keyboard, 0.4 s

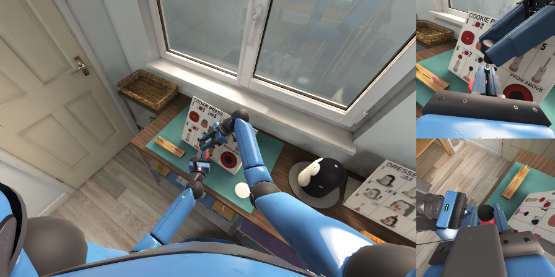R -25 677 453, -70 70 -12, -17 0 98, 34. L -26 736 453, 13 21 97, 99 0 -14, 9. Base. Camera 931, 0 81 58, 100 0 0

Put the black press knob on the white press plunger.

R> f15 w1 e4 x34 L> x9
